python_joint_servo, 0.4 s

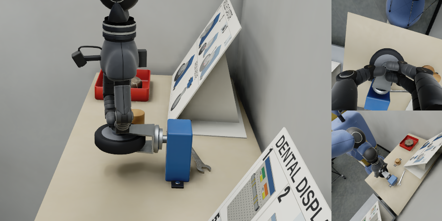R joints 137 34 -115 124 -71 32 77, 601 -125 101, 1 0 -100, -18 98 0, 0, tips 0 -14 158, 15 7 159, -15 7 159. Torso joints 443. Base. Camera 655 -966 494, 4 92 -39, 100 -2 4
arm.servo_j([2.383, 0.585, -2.001, 2.159, -1.239, 0.563, 1.346])
arm.gripper.move(0.000)
arm.move_thumb(0.000, -0.014, 0.158)
arm.move_index(0.015, 0.007, 0.159)
arm.move_middle(-0.015, 0.007, 0.159)
torso.move(0.443)
base.move(0.000, 0.000, 0.000)

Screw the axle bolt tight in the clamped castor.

arm.servo_j([2.353, 0.589, -1.964, 2.156, -1.273, 0.557, 2.112])
arm.move_thumb(0.000, -0.010, 0.157)
